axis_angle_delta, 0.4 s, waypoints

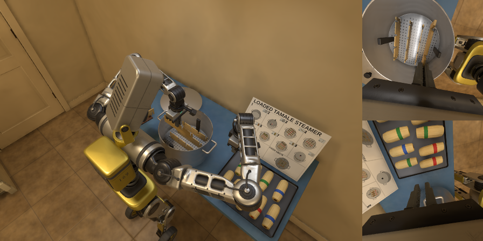R 375 -340 254, 0 0 -100, -100 0 0, 14. L 304 -39 262, 0 0 -100, -100 0 0, 3. Base. Camera -181 -513 1109, 47 43 -77, 66 -75 -2

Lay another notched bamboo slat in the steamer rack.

right position: 0.0 0.0 0.0
left position: 0.0 -1.0 -10.7; rotation: -0.49 -0.60 -0.63 0.5; gripper: 0.0
base: 0.0 0.0 0.0
